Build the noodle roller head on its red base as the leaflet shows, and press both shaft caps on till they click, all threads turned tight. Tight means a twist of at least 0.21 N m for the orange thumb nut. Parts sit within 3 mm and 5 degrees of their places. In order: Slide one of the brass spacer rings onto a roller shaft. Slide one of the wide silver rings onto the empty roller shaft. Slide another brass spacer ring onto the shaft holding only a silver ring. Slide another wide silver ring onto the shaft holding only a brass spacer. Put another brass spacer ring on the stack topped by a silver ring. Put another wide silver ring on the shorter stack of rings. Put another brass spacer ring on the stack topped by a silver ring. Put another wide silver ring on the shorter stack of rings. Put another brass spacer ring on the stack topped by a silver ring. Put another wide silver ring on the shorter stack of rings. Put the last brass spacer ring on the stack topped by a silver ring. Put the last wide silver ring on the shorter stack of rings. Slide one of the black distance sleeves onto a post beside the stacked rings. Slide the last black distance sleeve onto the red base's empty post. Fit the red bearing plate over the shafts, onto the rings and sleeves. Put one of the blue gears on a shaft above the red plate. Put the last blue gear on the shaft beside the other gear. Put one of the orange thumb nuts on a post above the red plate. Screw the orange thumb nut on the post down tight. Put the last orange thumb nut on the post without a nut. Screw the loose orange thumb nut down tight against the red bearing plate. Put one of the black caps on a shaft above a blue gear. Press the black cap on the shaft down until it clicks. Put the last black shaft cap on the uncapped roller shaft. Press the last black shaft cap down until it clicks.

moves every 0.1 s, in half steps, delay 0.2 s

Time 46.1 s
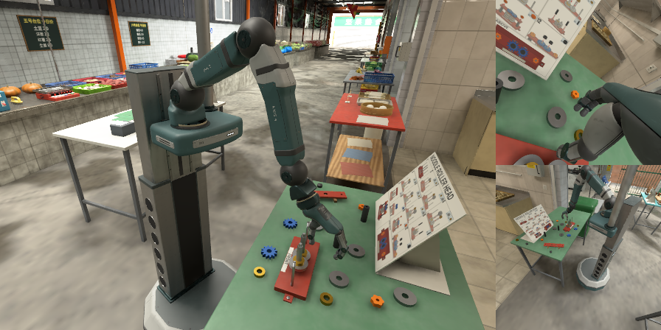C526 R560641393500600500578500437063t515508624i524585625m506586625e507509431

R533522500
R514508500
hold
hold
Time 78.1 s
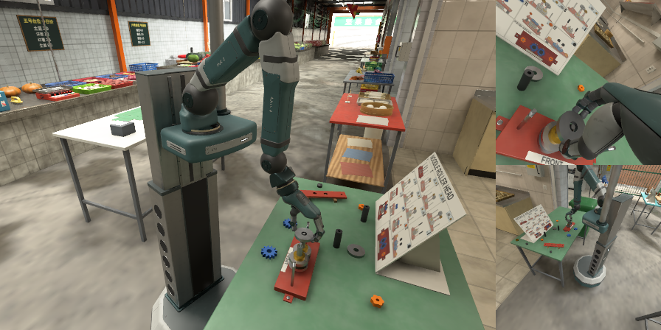C526 R543637406500600500578500438049t515515624i524578625m506579625e515498423

R500532500t500499500i500501500m500501500
R498514500t500497500i500503500m500503500
R498504500t500496500i500505500m500505500
hold
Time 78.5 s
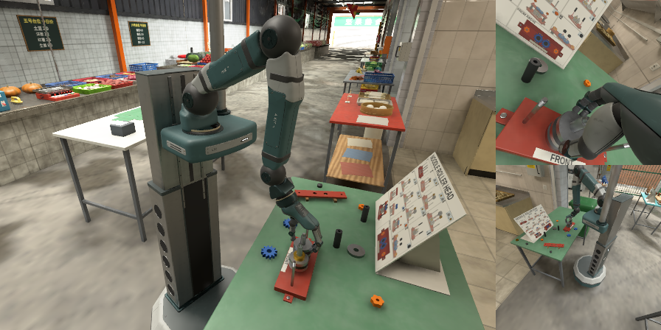C526 R543646406500600500578500438052t515513624i524579625m506580625e519505420

Rm500502500
R500496500
R500484502
R502466502
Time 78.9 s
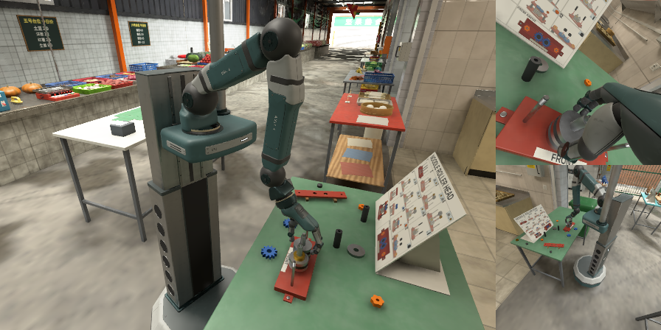C526 R543646406500600500578500438059t515510624i524584625m506584625e519505420

R510446510500496500500
R521434520500492500500t500506500i500495500m500495500
R539438535500486500500
R554450550500480500500i500495500m500495500
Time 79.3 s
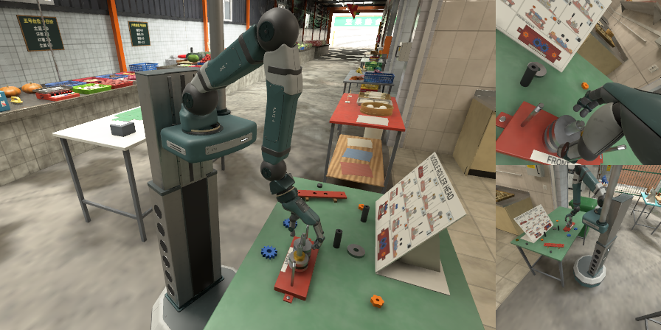C526 R544638407500600500579500439059t515509624i524584625m506584625e515495426

R565468560500476500500t500504500i500495500m500495500
R570482565502476500500t500504500m500495500
R566488564502478500500t501500500i500499500m500499500
R559490557500482500500t501506499i499496499m500497499
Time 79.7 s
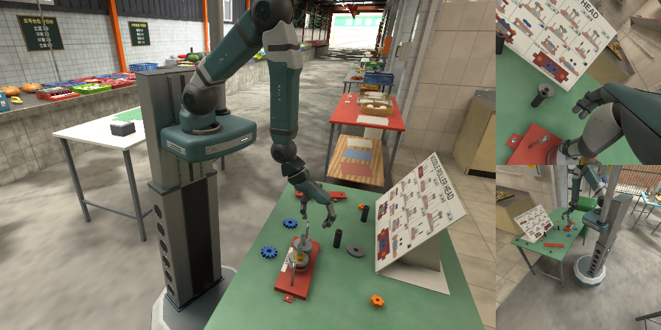C526 R554629416500600499586500450048t515515624i524578626m506578625e514489435

R545492544500486498500t500502500i500499500m500499500
R529496531500492500500t500505500i500497500m500497500
R515498517500496500500t499499500i500501500m501500500
hold
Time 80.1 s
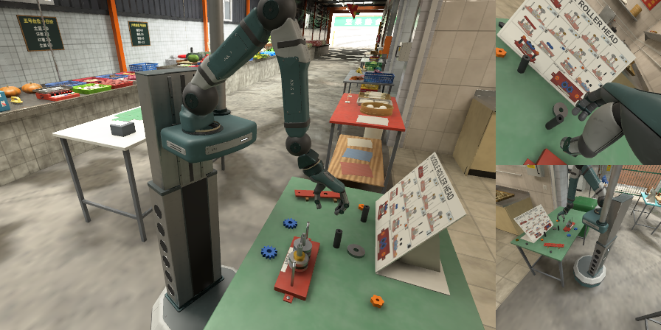C526 R566627427500600500593500463040t516520624i524574625m506575625e518489443

Ri500501500m500501500
hold
hold
R500500500500500500500 B498500497
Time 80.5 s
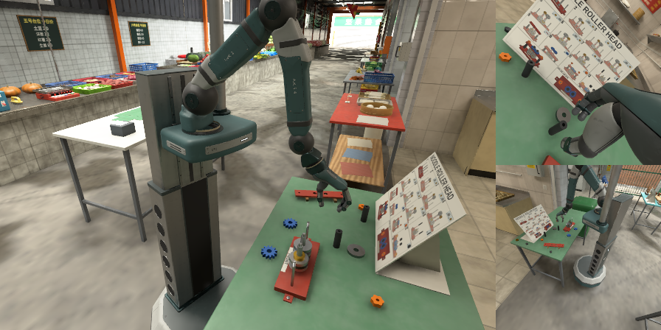C526 R568627429500600500593500464041t515519624i524575625m506575625e518489444

B495500492
B491500486
B488500480
R498500500 B484500475
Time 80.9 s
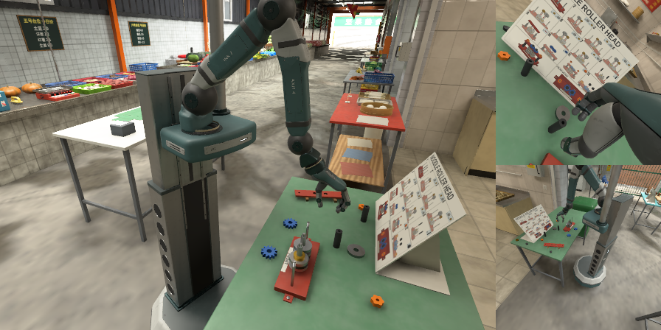C526 R565627427500600500592500462041t515519624i524575625m506575625e516489444

B481501469
B477501463
R498498500 B474501459
B471501455
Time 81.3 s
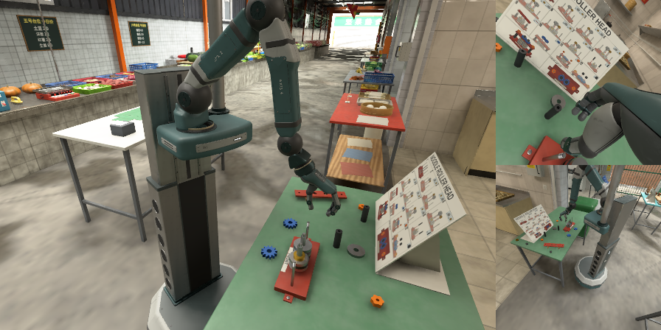C526 R555627422500600500588500453041t515519624i524575625m506575625e507489443

B468501449
R500500498 B465502443
B462502437
R498500500 B460502434
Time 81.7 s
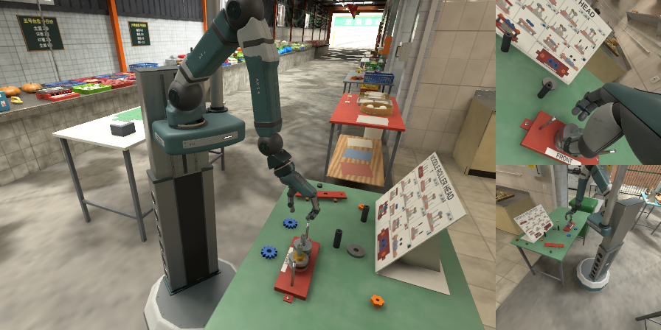C526 R536627418500600500580500440041t515519624i524575625m506575625e493489446

B458503431
B456503426
B454503424
B452504422
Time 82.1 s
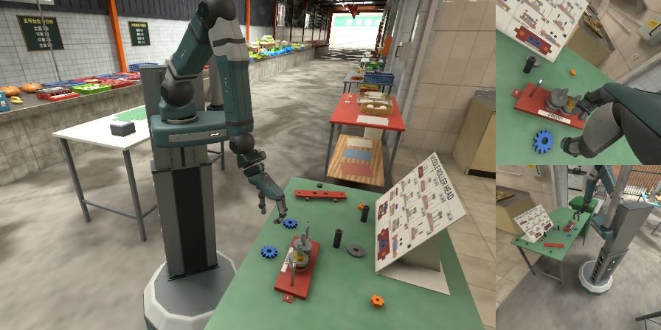C526 R511627415500600500566500425041t515519624i524575625m506575625e474489451

B450504418
B449504417
B449504416
R498500500500502500500 B448505414
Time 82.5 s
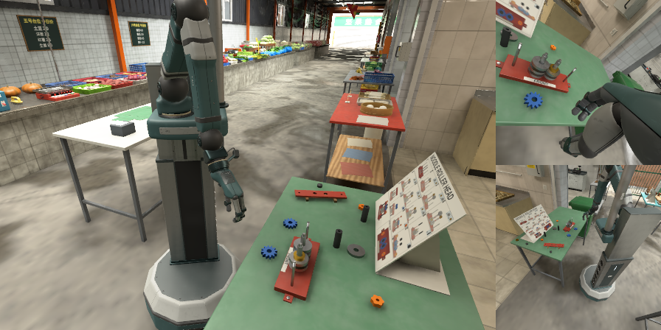C526 R482627419500600500546500411041t515519624i524575625m506575625e455489463

B448505414
R500500500500500500500 B447505414
B447505415
R500500500 B448505415
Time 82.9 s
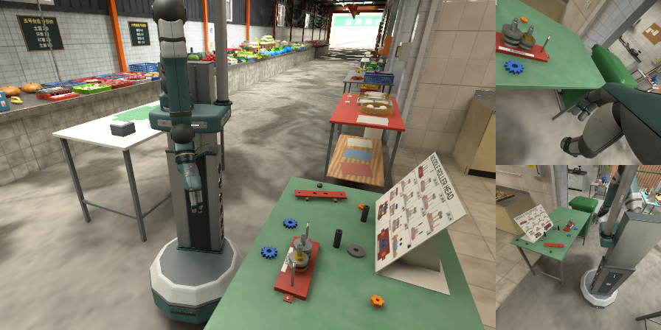C526 R455627429500600500524500403041t515519624i524575625m506575625e441489476

B449505416
B449505418
B450504420
B451504423
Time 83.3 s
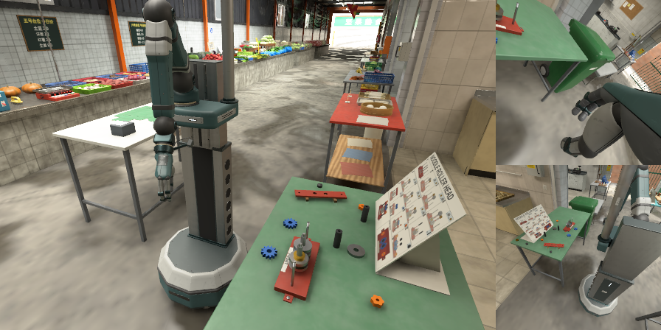C526 R426627450500600500496500400041t515519624i524575625m506575625e425489502

B453504425
B455504428
B458503432
B460503436
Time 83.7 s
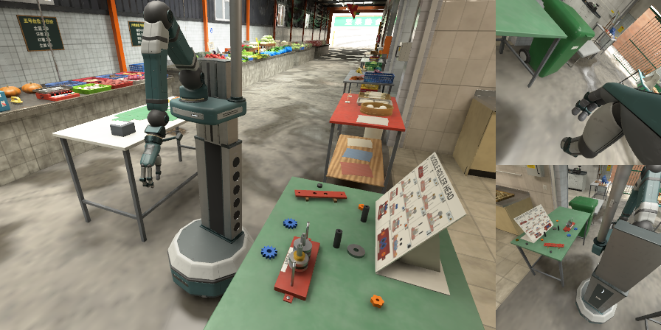C526 R408627473500600500472500404041t515519624i524575625m506575625e419489523

R500500498 B462503439
B464503444
B467502450
B470502456
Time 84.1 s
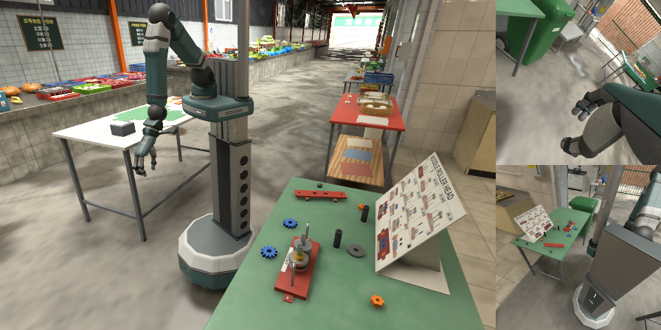C526 R397627494500600500454500411041t515519624i524575625m506575625e417489541

B473502460
R500500500 B476501465
B480501472
B483501476
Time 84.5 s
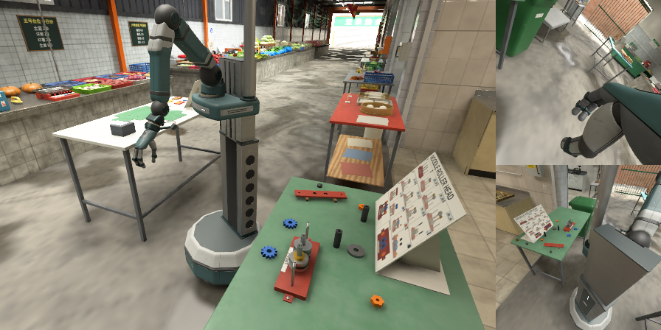C526 R393627508500600500444500417041t515519624i524575625m506575625e418489552

B486501480
B490501485
R500500498 B494501490
hold
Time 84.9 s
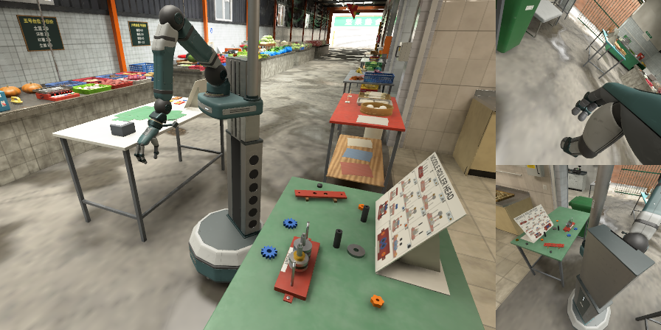C526 R392627518500600500438500422041t515519624i524575625m506575625e421489560

B497501497
B491501498
B483501500
B475500506
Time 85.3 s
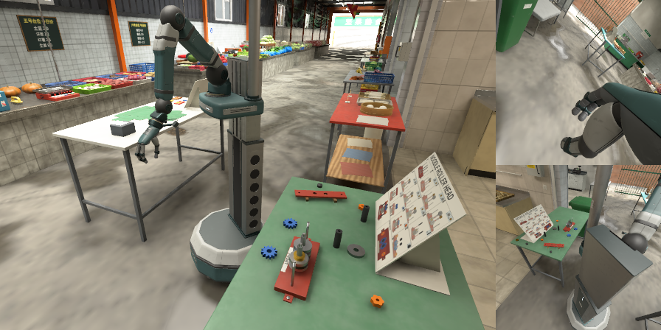C526 R392627520501600500436501423041t515519624i524575625m506575625e422489562

B468500510
B461500512
B455499513
B448499515
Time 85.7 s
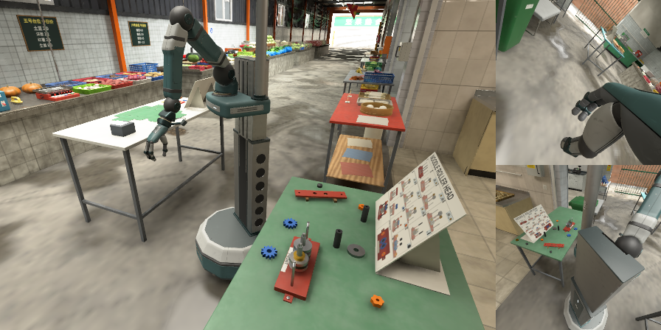C526 R404627526500600500436500423041t515519624i524575625m506575625e434489568

B443498513
B438498512
B434498511
B431498510
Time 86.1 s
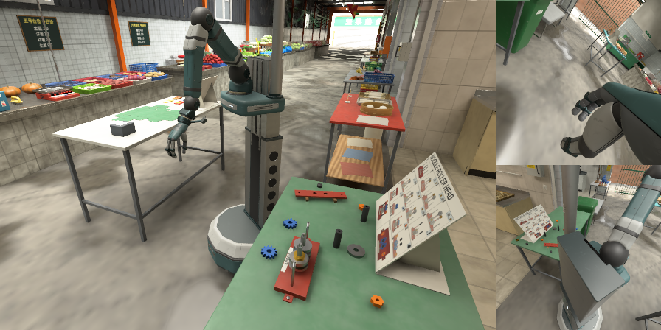C526 R427627535500600500438500422041t515519624i524575625m506575625e456489578

B429498510
B427498508
B427498507
B427498506
